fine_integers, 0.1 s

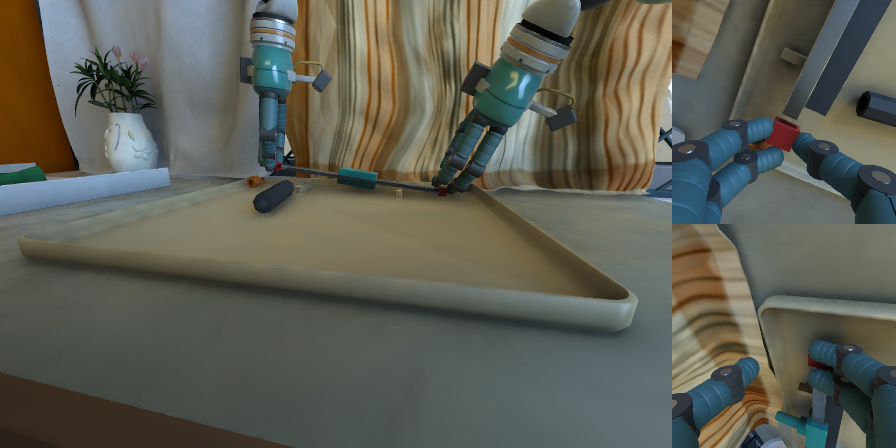R 597 -162 36, 48 28 -83, -86 30 -40, 36, tips 0 -27 146, 12 26 146, -12 25 146. L 633 100 51, 8 10 -99, -99 -13 -9, 9, tips 0 14 145, 12 -15 147, -12 -7 144. Base. Head 0 16. Camera 177 0 81, 96 0 -28, 0 -100 0
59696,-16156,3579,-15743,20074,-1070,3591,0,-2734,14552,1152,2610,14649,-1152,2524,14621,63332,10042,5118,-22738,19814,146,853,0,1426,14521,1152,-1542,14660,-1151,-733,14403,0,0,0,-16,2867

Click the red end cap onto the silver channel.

59753,-16178,3093,-15768,20097,-1141,4053,0,-2754,14571,1152,2836,14684,-1151,3310,14920,63425,9647,5015,-22820,19883,17,0,0,591,14176,1152,-240,14154,-1152,-570,14356,-6,3,0,-9,2861
